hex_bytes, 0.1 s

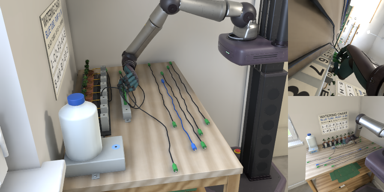R -128 582 1241, -60 34 -73, 78 1 -63, 0, tips 16 36 105, 18 58 108, 7 45 63, -10 43 56, -22 42 51. Base. Camera 1493, -2 44 90, 100 5 0

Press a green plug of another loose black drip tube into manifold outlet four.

81A7ED8028DB814852FFF7F88117EE800800800800800800800800800800800800800800800
